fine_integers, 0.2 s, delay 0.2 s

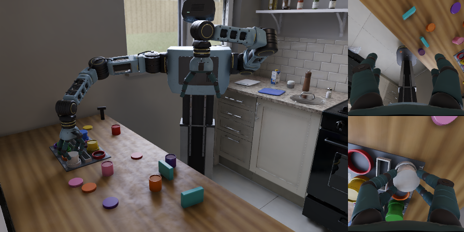R 429 -553 61, 1 -1 -100, 85 -52 2, 35, tips 20 -24 129, 19 28 130, -19 28 130, -19 -25 130. L 484 19 379, 0 0 -100, 0 -100 0, 112, tips 19 66 131, 19 -66 131, -19 -66 131, -19 66 131. Base. Camera 1446 31 648, -93 -11 -35, -11 99 0
42932,-55290,6104,27234,15333,62,3547,1954,-2394,12938,1857,2773,13047,-1857,2818,13049,-1857,-2530,13016,48439,1883,37920,-31396,-2,27,11170,1856,6610,13104,1857,-6607,13105,-1857,-6607,13105,-1857,6613,13102,0,0,0

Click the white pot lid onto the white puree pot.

42881,-55287,6293,27220,15320,61,3127,1954,-2546,12939,1857,2840,13050,-1857,2887,13052,-1857,-2683,13016,48494,1825,37895,-31403,-3,21,11170,1856,6610,13104,1857,-6607,13105,-1857,-6607,13105,-1857,6614,13102,5,-12,0
